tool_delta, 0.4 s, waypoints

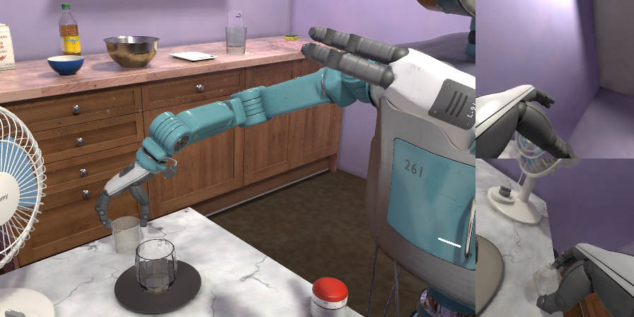R -237 496 868, 1 100 0, -99 1 -10, 57, tips 15 11 124, 21 83 125, 4 83 125. L 126 77 482, -48 -9 87, 81 34 48, 96, tips 15 12 123, 21 -106 124, 4 -106 125. Camera 561, 0 37 93, 100 -1 0

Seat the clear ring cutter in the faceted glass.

R501500472500500500484t500511499i500492500m500494499
